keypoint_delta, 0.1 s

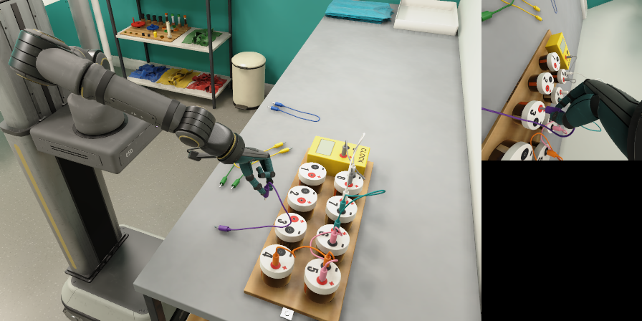R 49 567 600, 35 85 -39, 75 0 66, 1, tips 15 31 104, 14 51 106, 6 38 53. Base. Camera 730, -1 63 78, 100 1 0

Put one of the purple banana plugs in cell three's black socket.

R537532480511486483505486476t500515494i502484494m500500500 B500500500
